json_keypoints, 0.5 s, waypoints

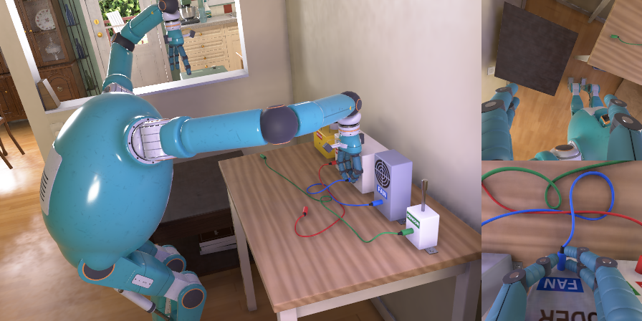R 597 -401 49, 0 -1 -100, 20 98 -1, 7, tips 0 -13 144, 12 11 146, -12 11 146. L 357 256 356, 0 0 -100, 0 -100 0, 126, tips 0 75 145, 12 -74 147, -12 -74 147. Base. Camera -169 -1236 665, 39 82 -42, 86 -49 -13
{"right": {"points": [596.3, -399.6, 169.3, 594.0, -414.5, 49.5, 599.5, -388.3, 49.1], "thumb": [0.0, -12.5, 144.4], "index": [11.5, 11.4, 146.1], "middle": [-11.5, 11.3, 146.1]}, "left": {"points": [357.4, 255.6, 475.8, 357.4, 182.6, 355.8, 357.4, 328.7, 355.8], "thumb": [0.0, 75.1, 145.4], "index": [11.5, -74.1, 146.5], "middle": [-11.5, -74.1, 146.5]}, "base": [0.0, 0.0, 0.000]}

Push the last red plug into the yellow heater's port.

{"right": {"points": [577.6, -394.5, 200.1, 574.9, -418.0, 80.2, 584.2, -372.6, 80.1], "thumb": [0.0, -22.6, 145.8], "index": [11.5, 21.4, 146.8], "middle": [-11.5, 21.4, 146.8]}, "left": {"points": [357.3, 255.5, 475.8, 357.3, 182.7, 355.6, 357.3, 328.8, 355.9]}, "base": [0.0, 0.3, 0.001]}
